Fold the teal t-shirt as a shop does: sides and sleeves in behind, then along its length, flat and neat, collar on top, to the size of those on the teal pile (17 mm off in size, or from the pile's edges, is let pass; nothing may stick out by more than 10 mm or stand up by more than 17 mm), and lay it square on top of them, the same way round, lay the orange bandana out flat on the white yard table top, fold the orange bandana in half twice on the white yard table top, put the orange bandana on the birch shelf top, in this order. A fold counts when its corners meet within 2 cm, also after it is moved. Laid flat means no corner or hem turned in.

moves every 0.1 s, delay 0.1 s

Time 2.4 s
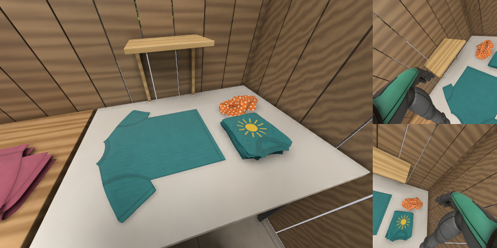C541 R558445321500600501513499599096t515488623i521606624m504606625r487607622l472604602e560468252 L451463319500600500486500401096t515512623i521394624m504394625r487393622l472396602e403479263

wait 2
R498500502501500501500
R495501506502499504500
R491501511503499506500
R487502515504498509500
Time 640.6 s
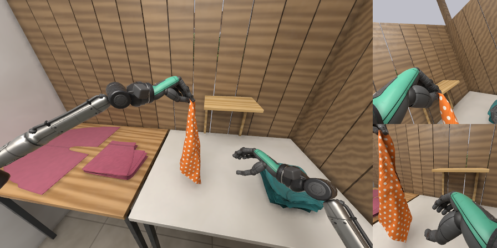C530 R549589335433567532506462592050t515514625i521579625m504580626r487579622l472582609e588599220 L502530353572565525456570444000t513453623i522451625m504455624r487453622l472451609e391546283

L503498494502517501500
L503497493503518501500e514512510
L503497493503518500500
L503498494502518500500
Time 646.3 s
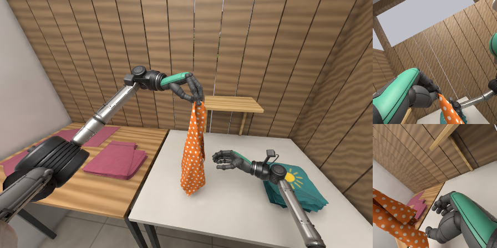C530 R533600347402517489489500599040t515519624i521575626m504575625r487575622l472577609e576599245 L508528342564569466430571511000t513452622i522452625m504454624r487453622l472451609e421550301

hold
R497500500t500505500i500495500m500496500r500494500l500495500
R494501501500500501500
R489501501m500496500
R486501502500500502500t500503499i500497499m500499500
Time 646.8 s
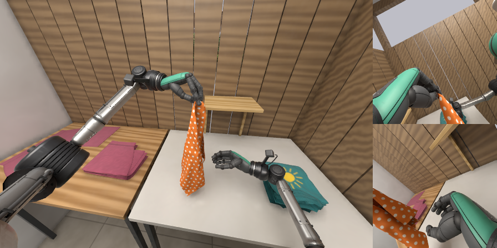C530 R532600347402517489489500599032t515523624i521570626m504571625r487570622l472573609e575599245 L508528342564569466430571511000t513452622i522452625m504454624r487453622l472451609e421550301

R483501501500501502500t500509499i500495499m500498500
R482502502500501502500t500501500i500499500m500500501e498501499
R481502501500501502500t500504500i500498500m500499500e499500500
R482502502500500502500t500495501i500503501e497500501
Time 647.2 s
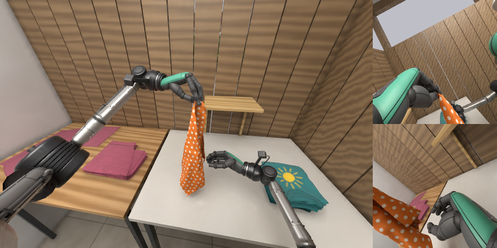C530 R525601348402514490489500599025t515528624i521567625m504570625r488570622l472572609e573600245 L508528342564569466430571511000t513452622i522452625m504454624r487453622l472451609e421550301

R481501501500500503500e496501501
R481500501500500503500i500502500e499500501
R481500500500501502500e499500500
R482500500500501502500e499500500
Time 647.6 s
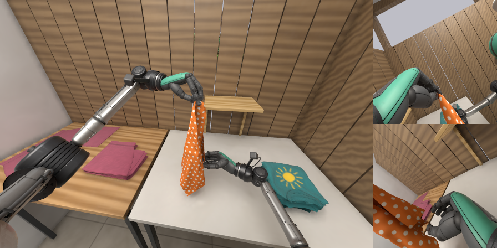C530 R517601349401510490489500599030t515524625i521569625m504569625r488570622l472572609e572600245 L508528342564569466430571511000t513452622i522452625m504454624r487453622l472451609e421550301

R483501499499501502500e499501500
R485500499499500502500e499500501
R488500499500500502500e498500500
R491500500e497500500
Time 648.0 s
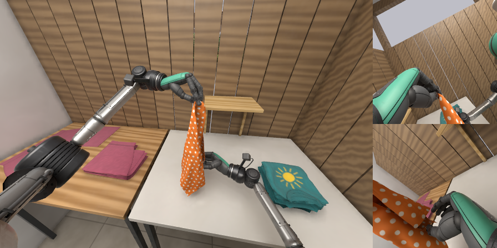C530 R511601349401508490490500600030t515524625i521569625m504569625r488570622l472572609e571600245 L508528342564569466430571511000t513452622i522452625m504454624r487453622l472451609e421550301

R495500500
hold
hold
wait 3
R500500499t500504500i500497500m500497500r500496500l500496500
